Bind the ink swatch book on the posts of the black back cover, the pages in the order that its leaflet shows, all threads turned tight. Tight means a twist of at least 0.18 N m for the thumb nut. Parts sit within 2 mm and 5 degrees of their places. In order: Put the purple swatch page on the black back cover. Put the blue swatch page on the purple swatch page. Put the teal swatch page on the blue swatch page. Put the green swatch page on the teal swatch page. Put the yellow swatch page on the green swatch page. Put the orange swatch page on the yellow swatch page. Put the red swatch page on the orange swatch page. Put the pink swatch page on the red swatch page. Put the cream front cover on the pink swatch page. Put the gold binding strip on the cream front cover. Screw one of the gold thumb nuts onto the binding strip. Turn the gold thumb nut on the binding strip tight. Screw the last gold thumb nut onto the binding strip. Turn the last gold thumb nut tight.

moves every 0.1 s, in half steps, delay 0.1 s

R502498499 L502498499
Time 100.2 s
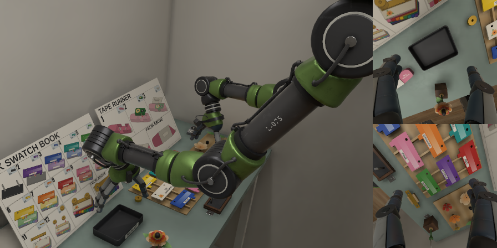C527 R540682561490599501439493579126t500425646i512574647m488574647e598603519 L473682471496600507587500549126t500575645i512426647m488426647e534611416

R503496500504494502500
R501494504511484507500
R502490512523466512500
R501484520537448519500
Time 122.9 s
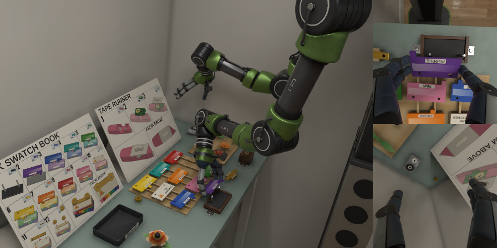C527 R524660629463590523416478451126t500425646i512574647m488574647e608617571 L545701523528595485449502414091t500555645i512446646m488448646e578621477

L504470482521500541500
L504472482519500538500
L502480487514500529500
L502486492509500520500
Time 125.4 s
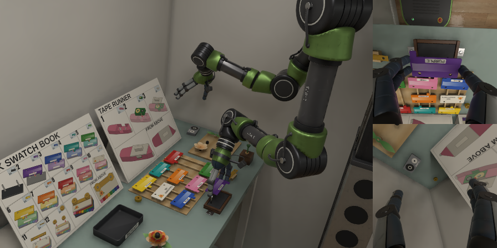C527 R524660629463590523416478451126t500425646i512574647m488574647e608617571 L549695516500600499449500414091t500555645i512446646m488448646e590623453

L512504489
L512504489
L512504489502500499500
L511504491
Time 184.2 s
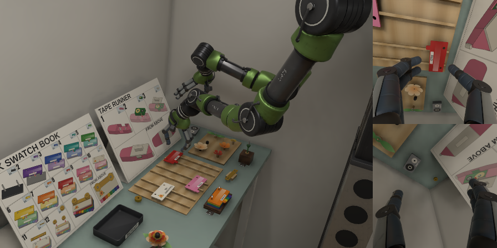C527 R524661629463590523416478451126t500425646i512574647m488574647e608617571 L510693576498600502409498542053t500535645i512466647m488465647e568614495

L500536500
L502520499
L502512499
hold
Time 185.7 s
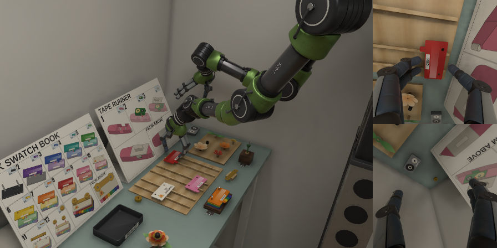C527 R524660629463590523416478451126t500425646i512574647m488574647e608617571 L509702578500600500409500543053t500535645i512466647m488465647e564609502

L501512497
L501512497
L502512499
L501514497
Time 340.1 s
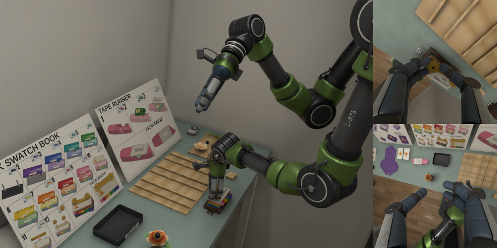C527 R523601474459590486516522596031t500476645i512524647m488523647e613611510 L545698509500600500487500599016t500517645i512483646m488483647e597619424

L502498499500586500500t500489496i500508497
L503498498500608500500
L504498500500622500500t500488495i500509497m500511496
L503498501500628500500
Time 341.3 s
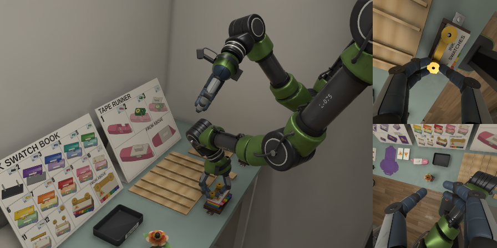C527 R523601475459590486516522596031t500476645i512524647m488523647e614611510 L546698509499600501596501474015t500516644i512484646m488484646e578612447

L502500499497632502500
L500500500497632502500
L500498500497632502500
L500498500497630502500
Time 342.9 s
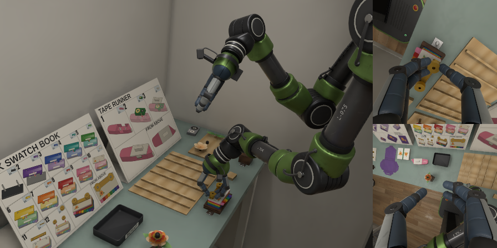C527 R523601474459590486516522596031t500476645i512524647m488523647e613611510 L545699509501600499401501511015t500516645i512484646m488485646e595618433

L502498503504616503500
L502498503504598503500t500490497i500506498m500508498
L502498503504566503500t500497499i500502499m500503499
Lt500501500i500499500m500499500
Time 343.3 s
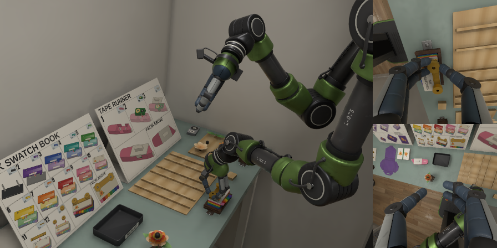C527 R523601475459590486516522596031t500476645i512524647m488523647e613611510 L545699509500600499427501569015t500516645i512484646m488484647e597619425

L501498502t500502500i500498500m500498500
L503498501501498502500t500503500i500497500m500497500
L502496499501470502500t500504500i500496500m500496500
L502496499500438500500t500505500i500495500m500494499
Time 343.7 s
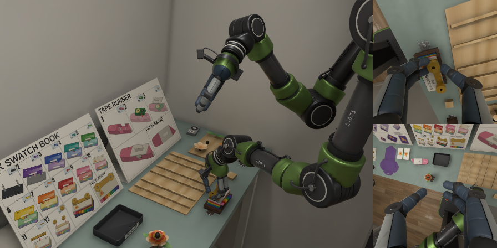C527 R523601475459590486516522596031t500476645i512524647m488523647e613611510 L545698509499600500433500574021t500519645i512481646m488482647e598619424

L502496499502404499500m500495500
L500496500500380500500m500497500
L500496500501366502500t500502500
L498496501501358502500
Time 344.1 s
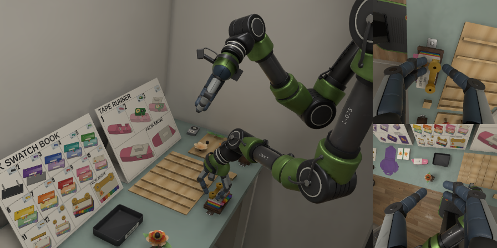C527 R523601474459590486516522596031t500476645i512524647m488523647e613611510 L545698509501600500404501530030t500524645i512477646m488477646e597619427

L500498500501356502500
L500498500498356501500
L502498499498356501500
L502496499497356499500
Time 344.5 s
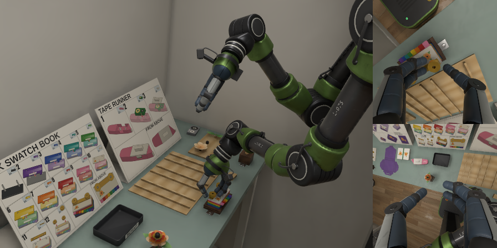C527 R523601475459590486516522596031t500476645i512524647m488523647e613611510 L545698509500600501413500450031t500525645i512477646m488477646e593617439

L503496498499354498500
L503496498499354498500
L505498497499354498500
L503498498499356498500
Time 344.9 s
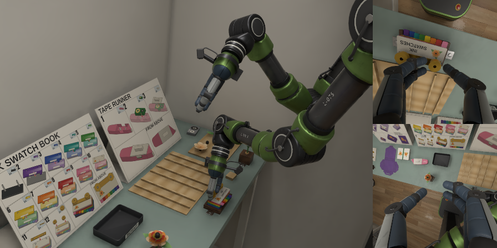C527 R523601475459590486516522596031t500476645i512524647m488523647e613611510 L545698509498600501479501402031t500525645i512477646m488477646e586612451

L503498498500356496500
L503498498501356497500
L504498500503356496500
L504498500501356497500
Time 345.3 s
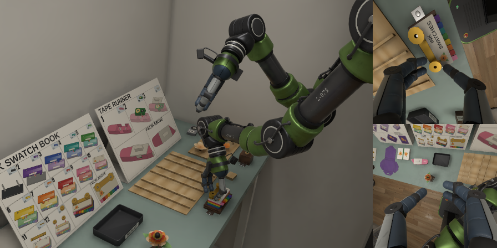C527 R523601475459590486516522596031t500476645i512524647m488523647e614611510 L545698509498600500557501418031t500525645i512477646m488477646e579609455

L504498500503354496500
L503498501502354499500
L502498499502354499500
L503498501502356499500
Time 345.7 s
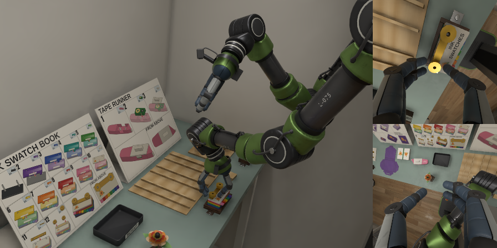C527 R523601475459590486516522596031t500476645i512524647m488523647e614611510 L545698509499600499599501487031t500525645i512477646m488477646e578611449

L503498501504356500500
L501498502504356500500
L500498500504354500500
L500498500503354501500
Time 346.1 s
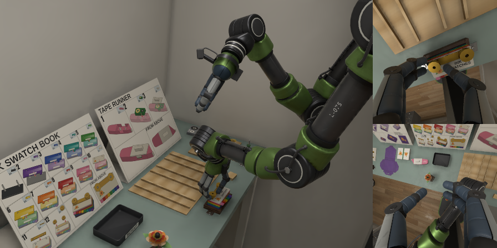C527 R523601475459590486516522596031t500476645i512524647m488523647e614611510 L545698509500600499577501564031t500525645i512477646m488477646e585616437

L500498500503356501500
L501498502504360503500
L501498502504374503500
L501498502503390505500
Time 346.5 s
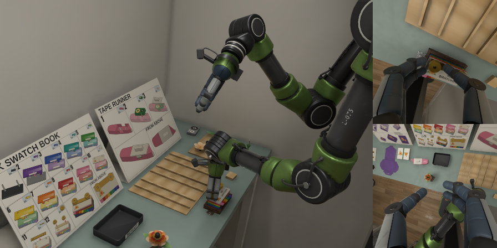C527 R523601474459590486516522596031t500476645i512524647m488523647e614611510 L545698509501600498505502600031t500525645i512477646m488477646e594619427

L499498503502424503500
L500498504502458503500
hold
hold
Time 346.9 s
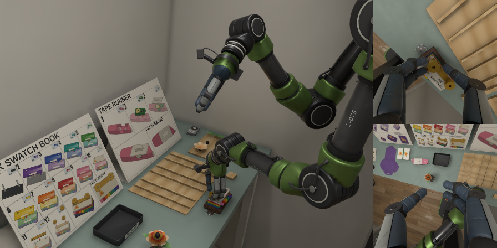C527 R523601475459590486516522596031t500476645i512524647m488523647e613611510 L545698509500600500464500593031t500525645i512477646m488477646e597619424

hold
hold
Lt500494500i500505500m500506500
L502500499500502500500t500489500i500511500m500512500
Lt500489500
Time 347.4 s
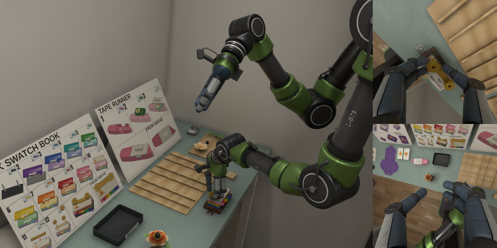C527 R523601475459590486516522596031t500476645i512524647m488523647e613611510 L545698509500600500463500593026t500522645i512479646m488479647e598619423

Lt500500499i500499500m500501500
Lt500495497i500503498m500505497
Lt500486493i500509495m500511494
Lt500481491i500514494m500515493
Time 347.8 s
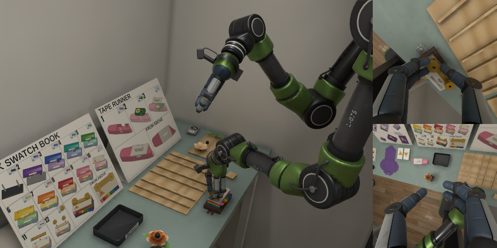C527 R523601475459590486516522596031t500476645i512524647m488523647e613611510 L545698509500600500464500593017t500517644i512483646m488483646e598619423

L503498501501504502500t500483492i500512495
L503498501501520502500t500482492i500513495m500516494
L504498500502540499500t500483493
L503498498500564500500
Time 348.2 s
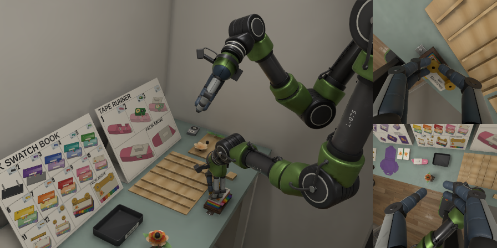C527 R523601475459590486516522596031t500476645i512524647m488523647e613611510 L545698509499600500469500595014t500515643i512484645m488484646e598619423

L502498499500580500500
L503498501500592500500
L503498501502596499500
L503498501502596499500
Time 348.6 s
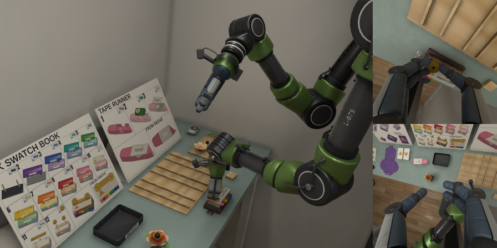C527 R523601475459590486516522596031t500476645i512524647m488523647e613611510 L545698509499600500514501599014t500516643i512485645m488484646e595619426

L503498501502596499500
L503498501500596500500
L502498499500598500500
L502498499500598500500
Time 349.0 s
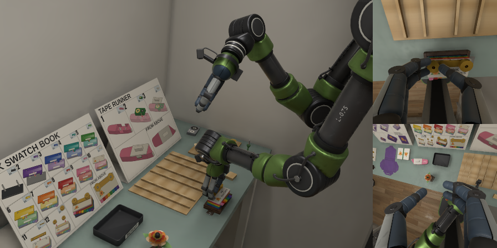C527 R523601474459590486516522596031t500476645i512524647m488523647e614611510 L546698509500600500564500577014t500516643i512485645m488484646e589618432

L502498499500596500500
L502498499500596500500
L502498499498596501500
L502498499498596501500
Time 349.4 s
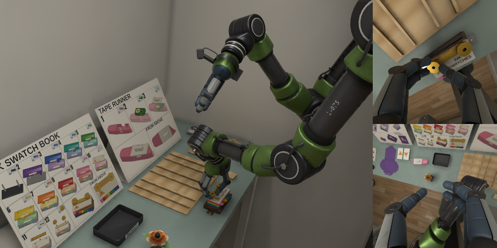C527 R523601475459590486516522596031t500476645i512524647m488523647e614611510 L546698509500600501595500532014t500516643i512485645m488484646e583615439

L502498499498596501500
L502498499498596501500
L502498499498596501500
L502498499498596501500
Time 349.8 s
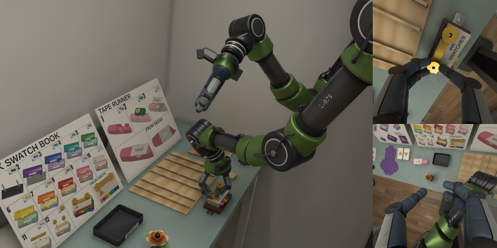C527 R523601475459590486516522596031t500476645i512524647m488523647e614611510 L546698509499600501597501477014t500516643i512485645m488484646e578612447

L502498499498594501500
L502498499498586501500
L502498499498576501500
L500498500500564500500
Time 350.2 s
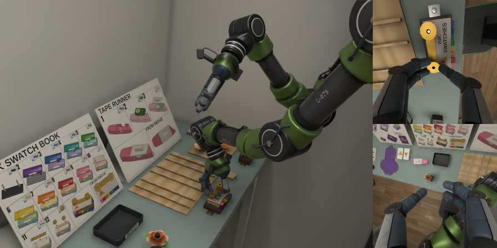C527 R523601475459590486516522596031t500476645i512524647m488523647e614611510 L546698508500600501573501431014t500516643i512485645m488484646e577609453

L500498500500556500500
L500498500500552500500
L502498499499550503500
L502498499499550503500
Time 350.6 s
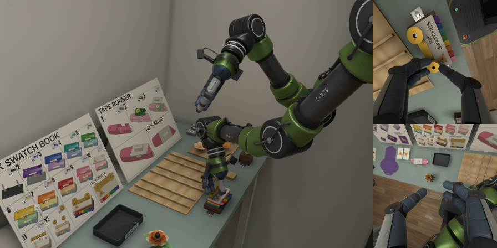C527 R523601475459590486516522596031t500476645i512524647m488523647e614611510 L545698508500600501546500411014t500516643i512485645m488484646e578609455

L502498499499550503500
L500498500500550500500
L500498500500550500500
L500498500500550500500
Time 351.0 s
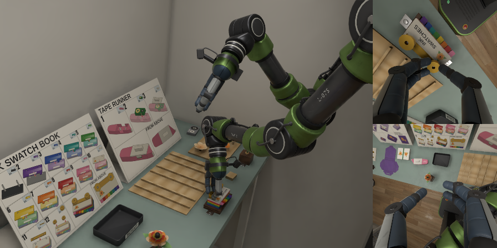C527 R524601475459590486516522596031t500476645i512524647m488523647e614611510 L545698508500600500519500402014t500516643i512485645m488484646e580609455

L500498500501550502500
L502498499499550503500
L503498501499550503500
L503498501498550501500
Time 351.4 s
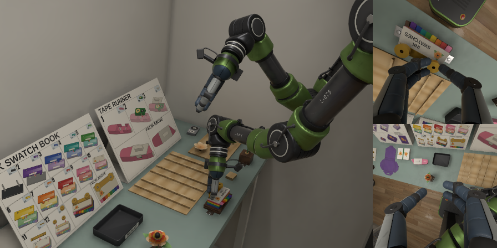C527 R523601475459590486516522596031t500476645i512524647m488523647e614611510 L545698508500600501491501400014t500516643i512485645m488484646e583610454

L500498500500550500500
L500498500500550500500
L502498499500552500500
L502498499501552502500
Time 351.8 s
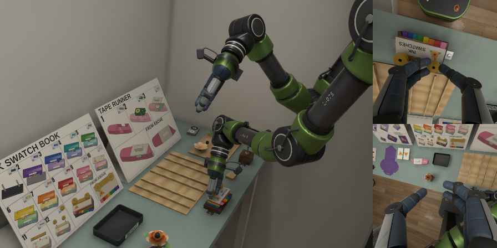C527 R523601475459590486516522596031t500476645i512524647m488523647e614611510 L545698508500600500463500407014t500516644i512484645m488484646e585612452

L502498499501550502500
L502498499501540502500
L503498501500528500500
L503498501500520500500
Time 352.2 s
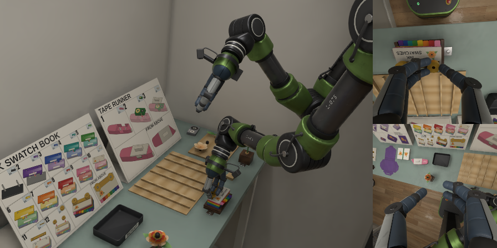C527 R523601475459590486516522596031t500476645i512524647m488523647e614611510 L545698508500600501440500420014t500516644i512484645m488484646e588614448

L503498501500518500500
L502498499500518500500
L502498499500518500500
L502500499500518500500
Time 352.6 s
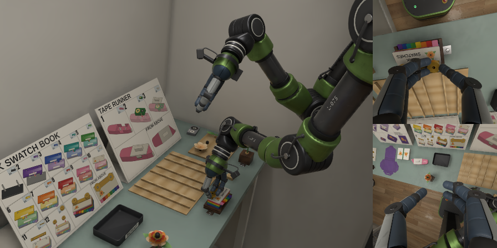C527 R523601475459590486516522596031t500476645i512524647m488523647e614611510 L545698508500600500432500427015t500516644i512484645m488484646e589614446

L502500499501518502500
L502498499501518502500
L502498499500518500500
L503498501498518501500
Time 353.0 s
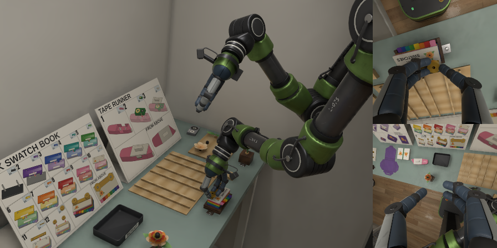C527 R524601475459590486516522596031t500476645i512524647m488523647e614611510 L545698508500600501425500433015t500516644i512484645m488484646e590615444

L503498501498518501500
L503498501500518500500
L502500499500518500500
L502500499500518500500
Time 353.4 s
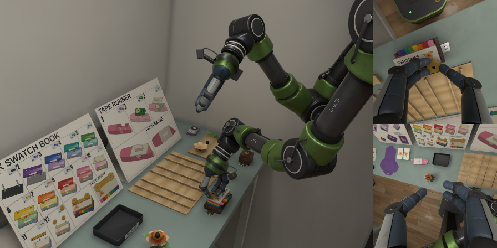C527 R523601475459590486516522596031t500476645i512524647m488523647e614611510 L545698509500600500419500441015t500516644i512484645m488484646e591615443

L502500499501518502500
L502498499500518500500i500516494
L503498498500520500500
L502498499500528500500m500512495
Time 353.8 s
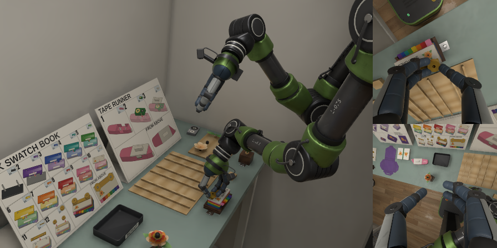C527 R524601475459590486516522596031t500476645i512524647m488523647e614611510 L545698509500600500415500448014t500516644i512483645m488487645e591616442

L502498499501538502500
L502500499501546502500
L502498499501548502500
L502498499500540500500i500518493m500510496
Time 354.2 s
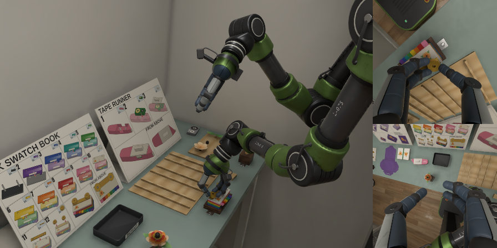C527 R524601475459590486516522596031t500476645i512524647m488523647e614611510 L545698509500600500405500468014t500516644i512482646m488488645e593617438

L501498497500530500500
L502500499500522500500
L502500499501520502500
L502500499501518502500
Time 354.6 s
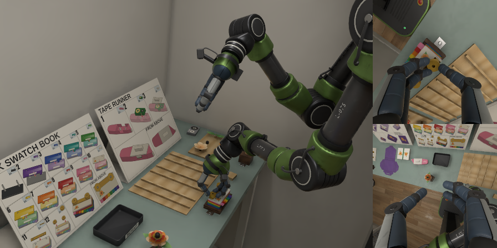C527 R523601475459590486516522596031t500476645i512524647m488523647e614611510 L545698509500600500401500485013t500515644i512482646m488488645e594618435

L501498497500518500500
L501498497500518500500
L501498497500518500500
L502498499500518500500t500484493i500519492m500508496
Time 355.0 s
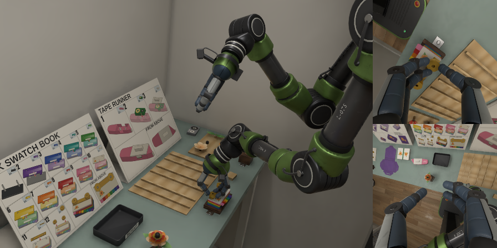C527 R524601475459590486516522596031t500476645i512524647m488523647e613611510 L545698509500600500400500494013t500515644i512482646m488488645e595618433

L501498497500518500500
L501500497500518500500
L501500497501520502500
L501500497501528502500i500521492m500506498
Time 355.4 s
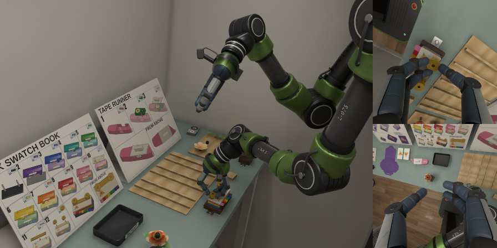C527 R524601475459590486516522596031t500476645i512524647m488523647e614611510 L545698509500600500400500504012t500515643i512481646m488490644e595618432

L501500497500538500500
L501500497500546500500t500484493i500522491m500504499
L502500499500550500500
L502500499501552502500
